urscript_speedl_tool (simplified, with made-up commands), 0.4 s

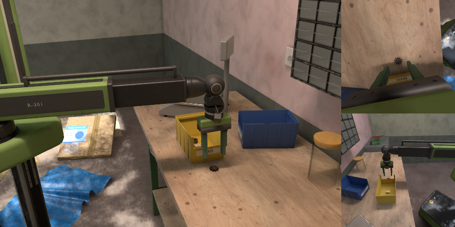R 135 594 1020, 2 100 0, -97 2 -26, 58. Camera 1423, -2 39 92, 100 4 0

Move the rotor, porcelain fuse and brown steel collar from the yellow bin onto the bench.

speedl(in_tool([0.000, 0.000, -0.042, 0.00, 0.00, 0.00]), a=5)
rq_move(121)
